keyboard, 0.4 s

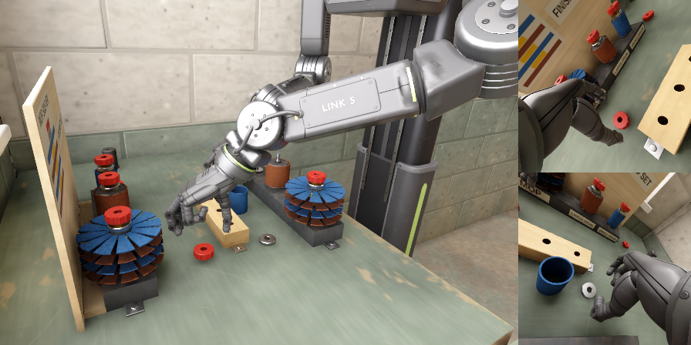R -64 312 695, -3 100 -7, -99 -3 -12, 26, tips 13 13 90, 13 66 91, 5 37 62, -8 34 55, -18 33 50. L -83 296 461, 0 100 1, 100 0 6, 65, tips 13 -1 104, 20 -78 106, 5 -78 106, -8 -34 55, -18 -33 50. Base. Camera 358, 1 39 92, 100 -4 0

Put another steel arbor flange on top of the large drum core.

L> f1 s1
